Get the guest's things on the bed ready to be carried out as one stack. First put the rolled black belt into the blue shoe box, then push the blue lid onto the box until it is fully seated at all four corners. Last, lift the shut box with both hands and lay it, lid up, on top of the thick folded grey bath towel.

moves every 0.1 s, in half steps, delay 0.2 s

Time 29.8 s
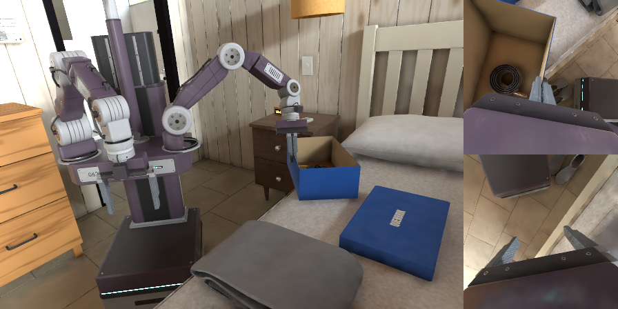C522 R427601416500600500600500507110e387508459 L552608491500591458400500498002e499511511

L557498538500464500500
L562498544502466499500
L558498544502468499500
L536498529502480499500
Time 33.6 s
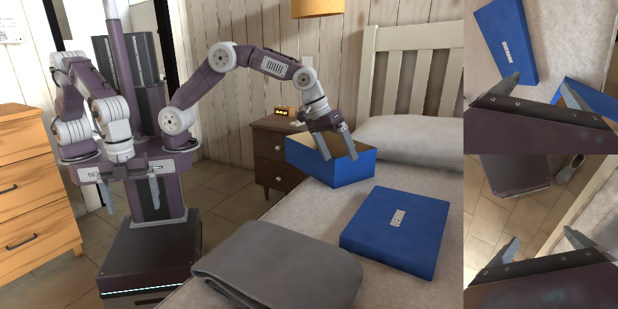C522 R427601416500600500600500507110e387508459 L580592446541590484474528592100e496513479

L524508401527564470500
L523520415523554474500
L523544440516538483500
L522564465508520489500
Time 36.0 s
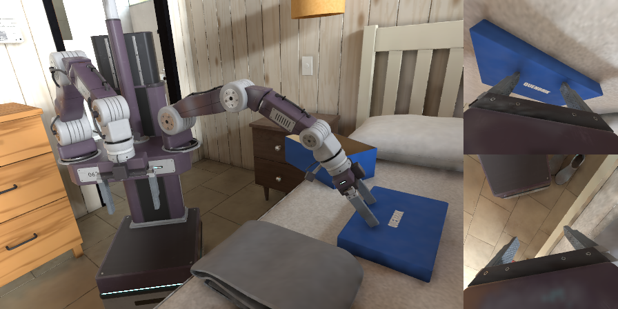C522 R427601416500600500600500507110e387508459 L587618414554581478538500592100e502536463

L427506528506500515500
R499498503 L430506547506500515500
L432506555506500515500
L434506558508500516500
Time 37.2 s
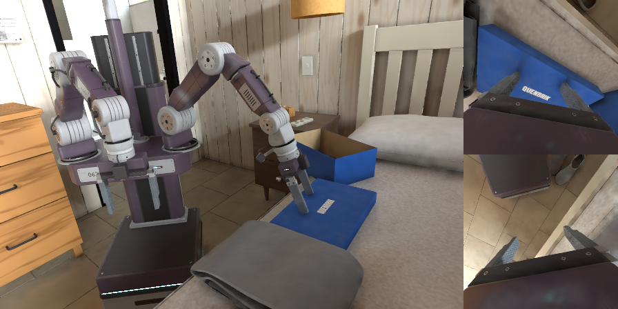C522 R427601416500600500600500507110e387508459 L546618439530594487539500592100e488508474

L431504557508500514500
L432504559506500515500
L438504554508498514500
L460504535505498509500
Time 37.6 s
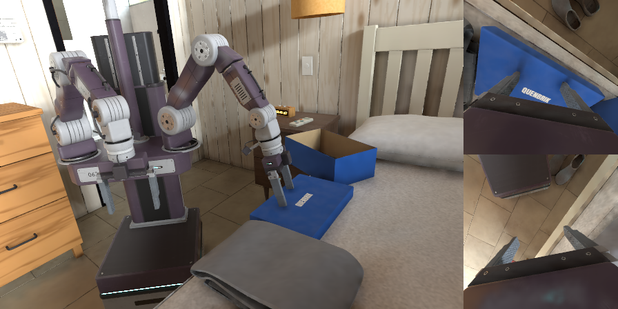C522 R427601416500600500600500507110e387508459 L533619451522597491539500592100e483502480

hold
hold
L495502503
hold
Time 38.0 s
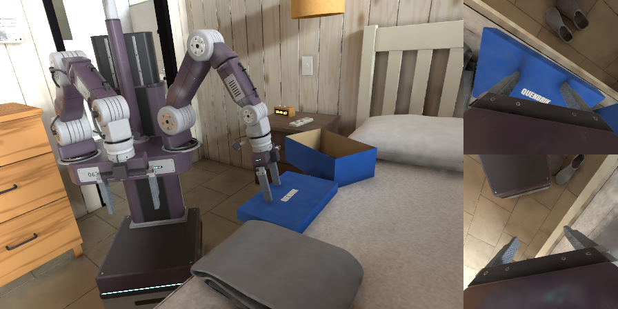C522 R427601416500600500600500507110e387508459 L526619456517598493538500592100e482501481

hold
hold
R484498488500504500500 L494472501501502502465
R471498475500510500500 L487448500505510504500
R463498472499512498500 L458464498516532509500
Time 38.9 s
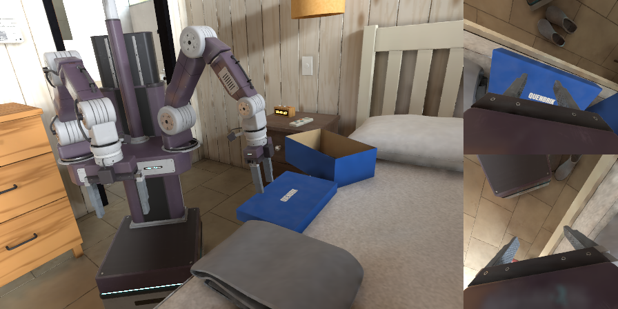C522 R419601410500600500600500498110e383508456 L515614456508600503563492577065e476499479

R460498476498512501500 L427510525536574521500
R460498476500512500500 L437506531538574520500
R461498478500512500500 L446504535538574520500
R461498478498512501500 L455502535540574519500
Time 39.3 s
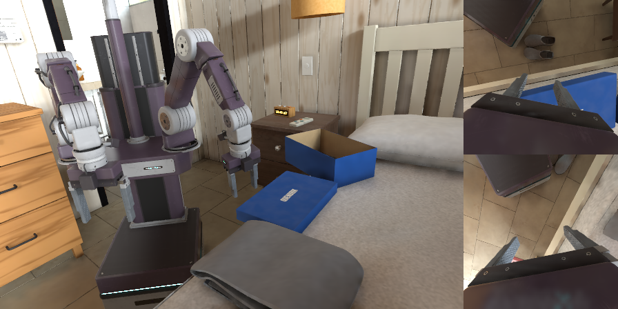C522 R411601405500600500599500489110e379508454 L500617460502596527595489530065e473501470

R460500481498512501500 L463500536540572519500
R458500481500512500500 L473496535541572517500
R458498481500512500500 L481494533541572517500
R458498481500512500500 L490490528542570516500
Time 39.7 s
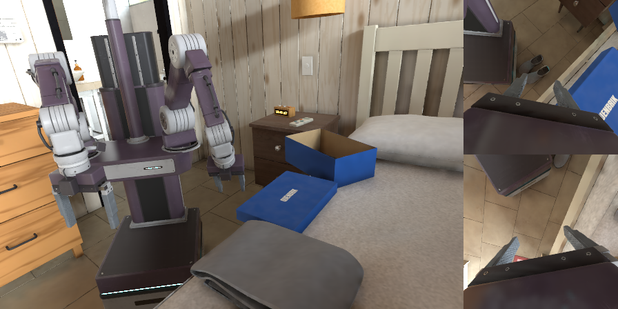C522 R403601400500600500598500481110e376508452 L491618468511585551597502475065e467505461

R457498482498512501500 L496486522544570515500
R458498484498512501500 L503480514545570512500
R458498484500512500500 L508478507547568511500
R457498487500512500500 L511476499548566509500
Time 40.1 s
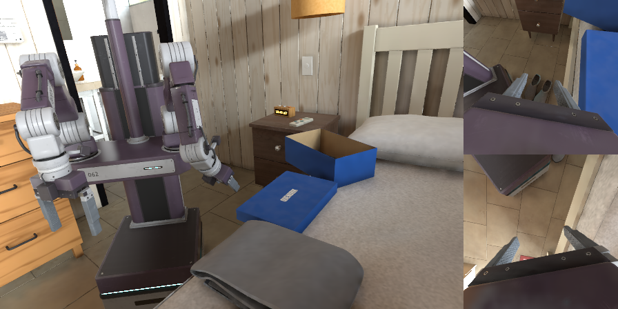C522 R394601396500600500596500472110e372507450 L489615473533569564570527434065e459510452

R459500488501512502500 L513474491548566506500
R471498493 L512472480549566503500
R484498495498504501500 L511472469551564502500
R493500499 L508474460554564499500
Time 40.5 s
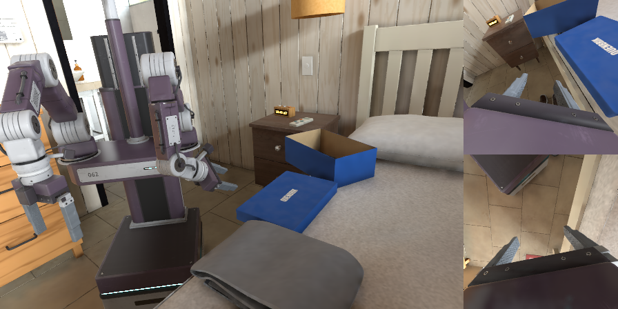C522 R386601393500600501593500464110e368508449 L492610472562549561531557424065e447516446

L504476452552564495500
L497480443553564492500
L491484437553564490500
L483490430553562485500
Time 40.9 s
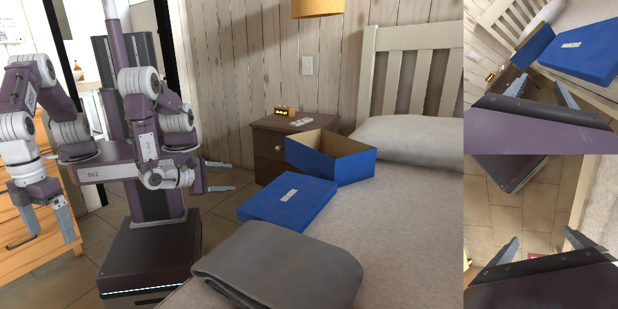C522 R384601392500600500593500463110e368508449 L493605462587527540500583445065e433525442

L472496427551562482500
L466506428547558482500
L463518436540550481500
L477544458525534487500
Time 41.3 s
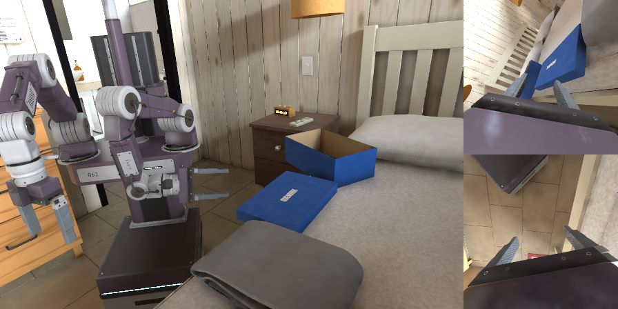C522 R385601392500600500593500463110e368508449 L488604447600507503494598483065e417537442

L494568480511516494500
L507584492503506501500
L511582499501502502500
L507552501
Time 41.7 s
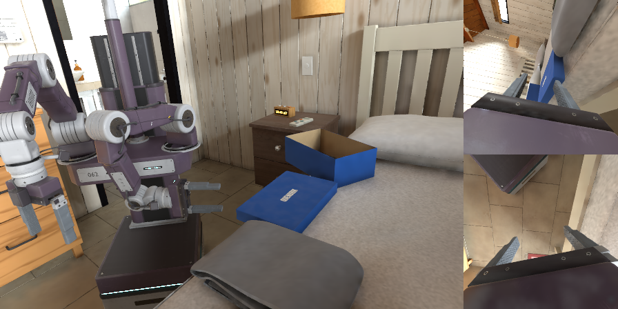C522 R384601392500600500593500463110e368508449 L485614439599499484501600500065e412555440

L503518501
L501502502
hold
hold
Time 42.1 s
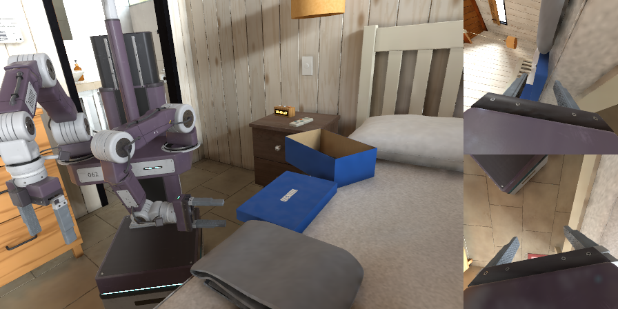C522 R385601392500600500593500463110e368508449 L486624439599500483500600500065e413561440

hold
hold
R499496503
hold
hold
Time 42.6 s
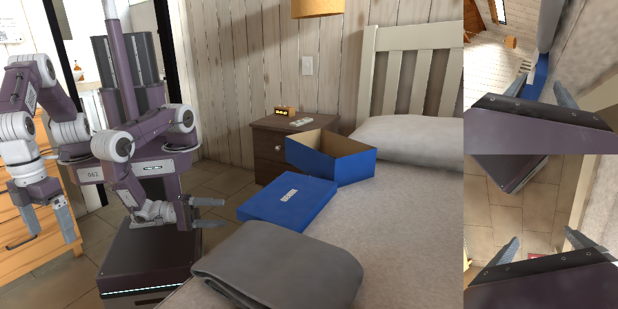C522 R384601392500600500593500463110e368507449 L486624439599500483500600500065e413561440

hold
L520498499
L538498495
L540498494
L531498495
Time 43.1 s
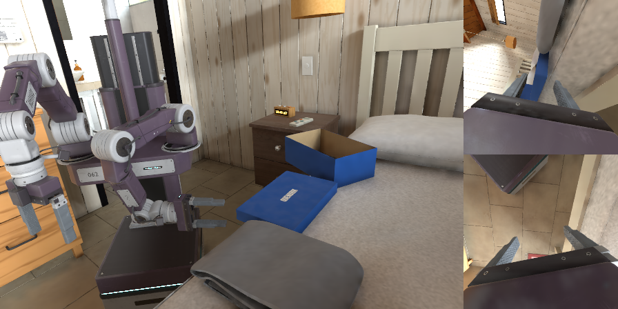C522 R384600393500600500593500463110e368507449 L488624438599500483500600500065e417561437

L528498497
L526500497
L517500498
hold
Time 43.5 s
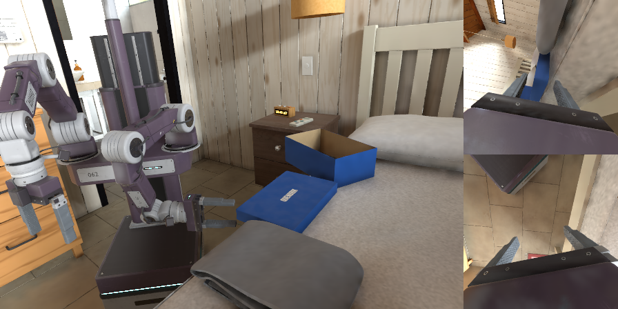C522 R384600393500600500593500463110e368507449 L495624437599500483500600500065e424562434

hold
hold
L498498501500500500460
L498498501500500500460
L501498502500500500460
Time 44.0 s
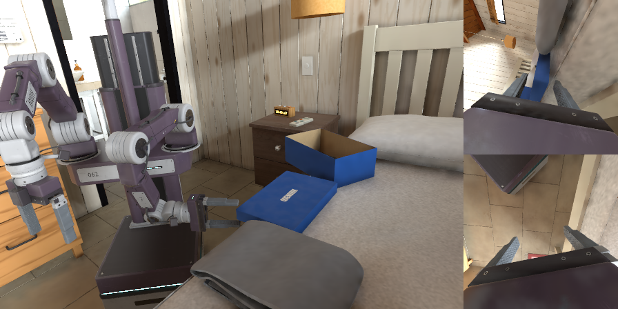C522 R384600393500600500593500463110e368507449 L497624437599500483500600500065e425562434

L501498502500500500460
L501498502500500500485
hold
hold
hold
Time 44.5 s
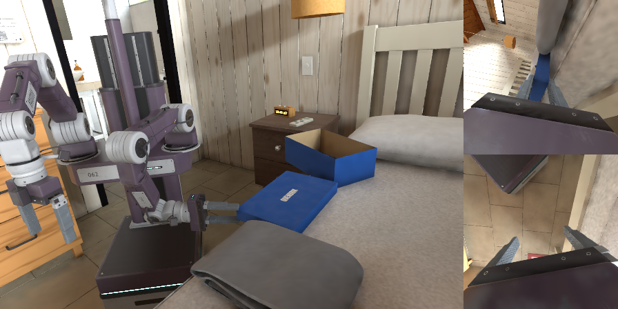C522 R384600393500600500593500463110e368507449 L497624437599501483500600501035e425562434

L500482500
L500460500
L498434501
L498414501
L501406502
L501404502
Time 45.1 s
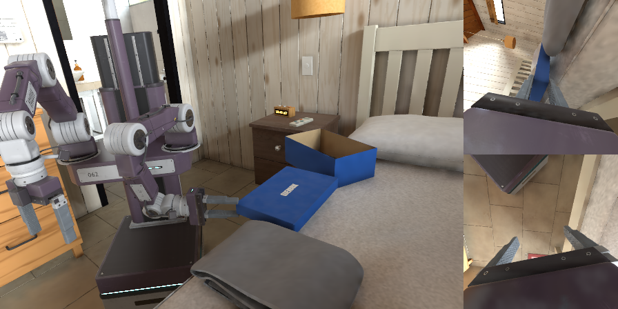C522 R384600393500600500593500463110e368507449 L497614437598502483498600501035e425548435

L501404502
L504406503498498496500
L522422507498488496500
L544444510500478496500
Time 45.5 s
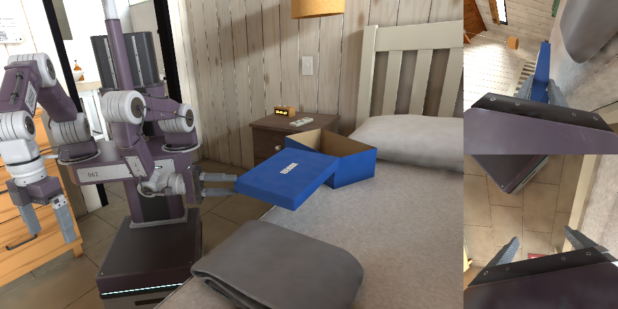C522 R384600393500600500593500463110e368507449 L497594437598502483498600501035e428527442

L568468513501468497500
L585484518499462498500
L591490522499462498500
L590492524500464500500
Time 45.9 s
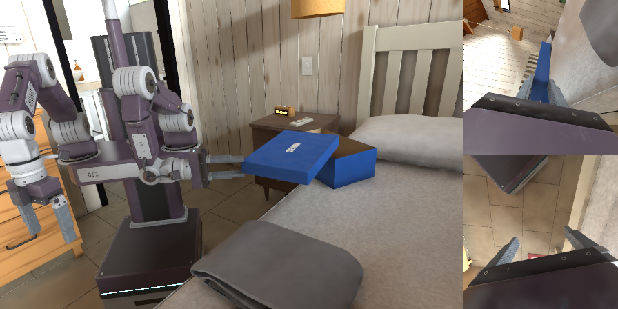C522 R384600393500600500593500463110e368507449 L508584439600501501499600500035e443520443

L589492527500466500500
L589494530502468499500
L588494532501470497500
L586494533499470498500
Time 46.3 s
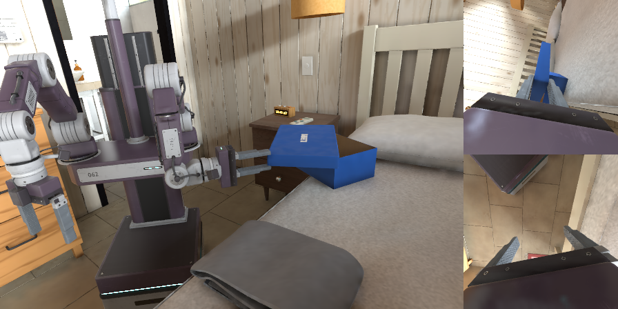C522 R384600393500600500593500463110e368507449 L527582444596501529499600500035e461521443

L585494536500472500500
L584494539500474500500
L581498541500474500500
L580500543500476500500
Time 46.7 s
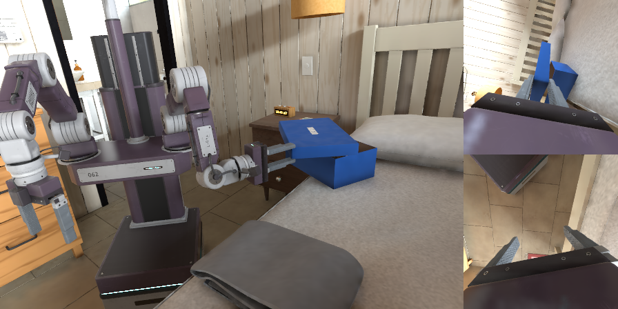C522 R385600393500600500593500463110e368507449 L546581451587501550499600500035e475526446

L581504545498478501500
L579508546498480501500
L577512550496480502500
L575514551496480502500
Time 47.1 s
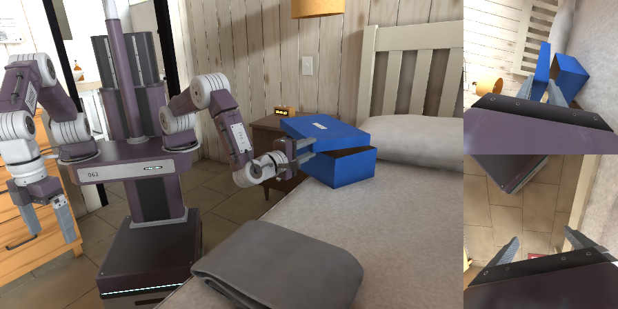C522 R385600393500600500593500463110e368507449 L563582461576502565498600498035e488533450

L575514551496480502500
L572514545498482501500
L546508530498490501500
hold
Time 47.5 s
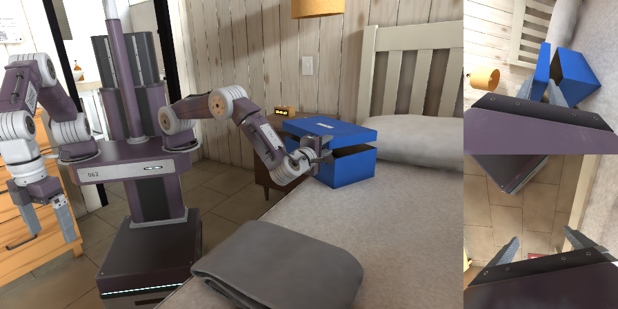C522 R385600393500600500593500463110e368507449 L579585471564506577497600495035e499546455

hold
hold
L500500500502500499500
hold
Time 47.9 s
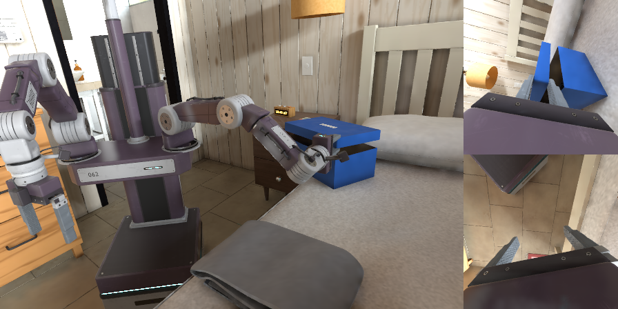C522 R384600393500600500593500463110e368507449 L583586474562506578497600494035e500548456

L499496503
L499498503
L498504501499500503500
L496508502497500504500
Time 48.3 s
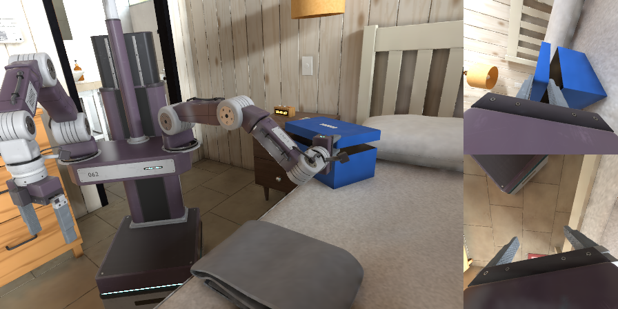C522 R385600393500600500593500463110e368507449 L583586474562506578497600495035e501548456

L496506502
L496506502497500504500
L498508501
L496506500498502501500
